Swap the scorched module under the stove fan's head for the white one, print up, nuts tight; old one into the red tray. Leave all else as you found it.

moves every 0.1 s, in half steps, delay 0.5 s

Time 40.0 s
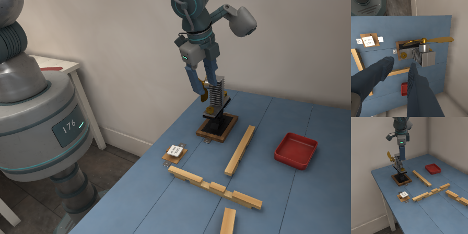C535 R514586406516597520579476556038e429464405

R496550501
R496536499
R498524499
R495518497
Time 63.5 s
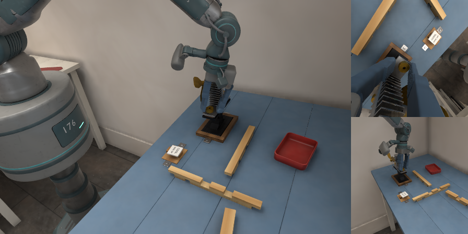C535 R508608408476597504404476514034e448488410

hold
hold
R501500502500516500500
R501502504500536500500
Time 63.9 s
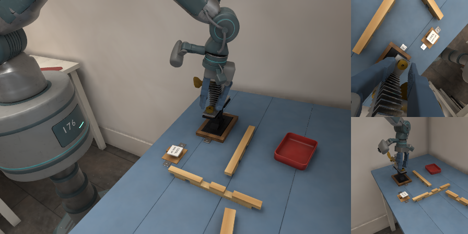C535 R508606408476597504404476515034e447486411

R502502508500568500500
R505498509500596500500
R507496511502610499500
R510496508502612499500
R512496505500612500500
R511498503501612502500
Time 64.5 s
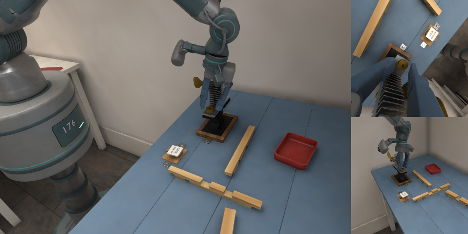C535 R508607409477597506407476526034e447487410

R513496501501612504500
R514498496502610508500
R513502494502610506500
R510506491503606503500
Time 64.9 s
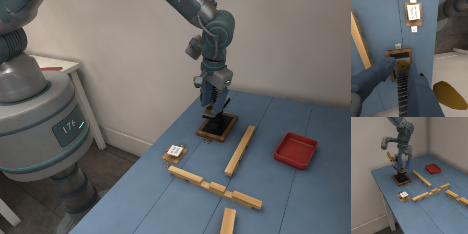C535 R510607411487597520450476583034e445484406

R504510493502580501500
R500512492500550500476
R499508496500524500500
R498500499
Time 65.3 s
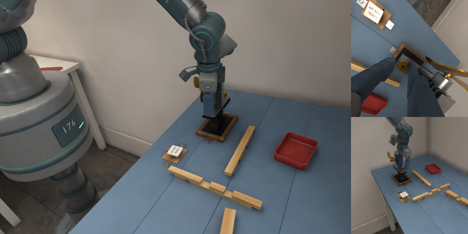C535 R513607411503597525528476593034e442480405

hold
hold
hold
R498496501500494500500
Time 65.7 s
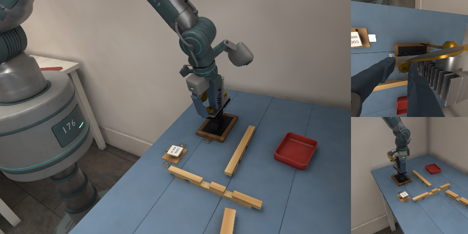C535 R515610409515597521576476560034e441478405

R496496501498468501500
R493496504498436499500
R489496505498408494500
R487498506498390492500
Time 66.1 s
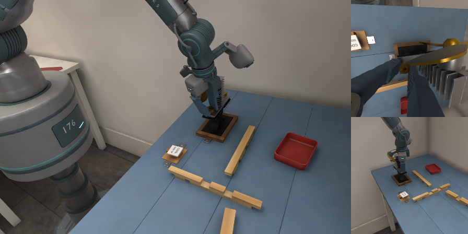C535 R515610409515597520578475557022e441478405

R485498504497382490500
R484498502499382490500
R483498498500382494500
R484498496501380498500
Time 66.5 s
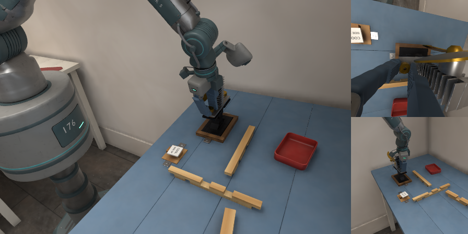C535 R514610410510597523563476574022e442479404

R486498493500380500500
R487498491500382500500
R489498491500396500500
R494498491500416500512
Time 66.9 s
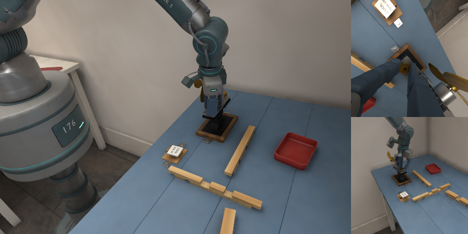C535 R512610411496597523486476596022e445483405

R495498495500452500500
hold
hold
R498498501500504500500
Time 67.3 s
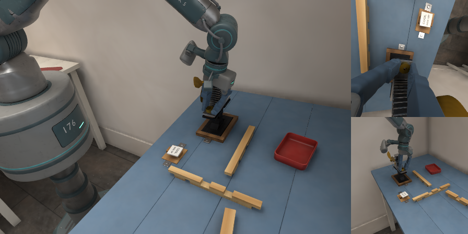C535 R509610409480597512417476550022e448488408

R497492503500516500500
R495484505500534500500
R498482507500568500500
R503484510502596499500
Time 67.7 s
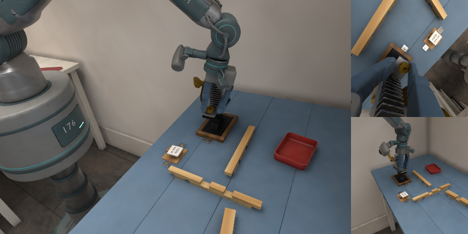C535 R509610408476597504404476514034e449489410

R506490509502610499500
R510494508502612499500
R512496505500614500500
R512498505501612502500
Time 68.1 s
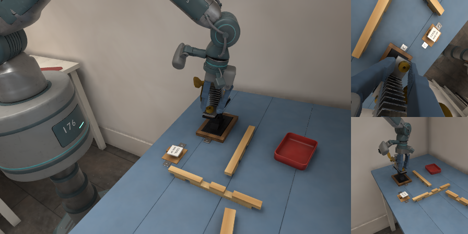C535 R509609409477597506406476526034e448488410

R513496501502610506500
R514498496502610508500
R514502492502612506500
R510506491503606503500
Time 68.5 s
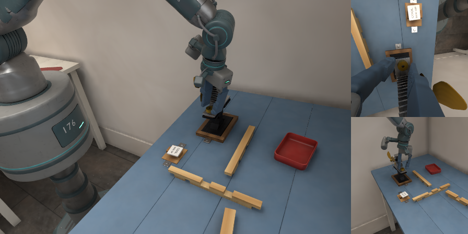C535 R510607411488597520450476583034e445484406

R504510493502580501500
R500512494500550500475
R499506496500524500500
hold
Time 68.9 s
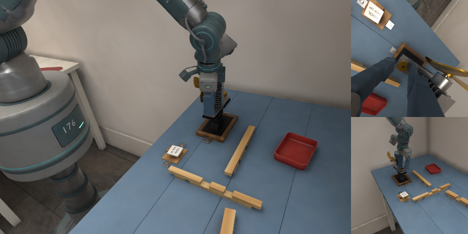C535 R513607411503597525528476593034e442480405

hold
hold
hold
R498496501499494498500
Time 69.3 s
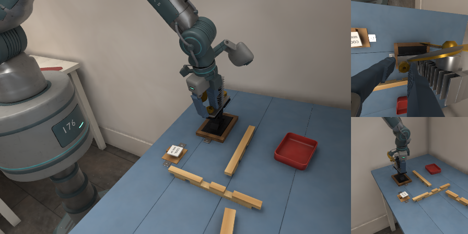C535 R515609410515597521576476560034e441478405

R494496502498468499500
R493498504498436499500
R489498505497408497500
R487498506498390492500
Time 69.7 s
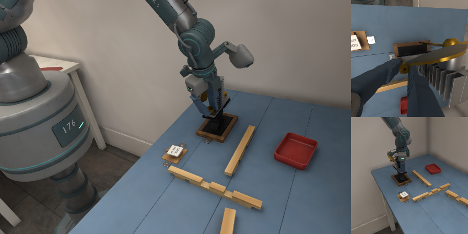C535 R515610409515597521578476557022e441478405

R485498504497384490500
R484498502500382492500
R483498498501380496500
R484498496501380498500
